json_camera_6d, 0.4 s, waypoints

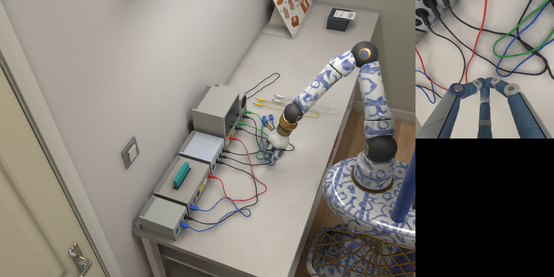R 257 78 1862, -28 70 65, 95 12 28, 0, tips 0 -6 147, 6 5 147, -7 4 147. Base. Camera 2287, -8 -70 -71
{"arm": {"position": [0.257, 0.078, 1.862], "rotation": [-0.117, -0.699, 0.706, 0.952, 0.124, 0.280], "gripper": 0.000, "thumb": [0.000, -0.006, 0.147], "index": [0.006, 0.005, 0.147], "middle": [-0.007, 0.004, 0.147]}, "base": [0.000, 0.000, 0.000]}

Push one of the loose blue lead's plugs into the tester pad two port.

{"arm": {"position": [0.274, 0.082, 1.890], "rotation": [-0.146, -0.692, 0.707, 0.957, 0.082, 0.278], "gripper": 0.000, "thumb": [0.000, -0.002, 0.145], "index": [0.000, 0.000, 0.144], "middle": [-0.002, 0.001, 0.144]}, "base": [0.000, 0.000, 0.000]}
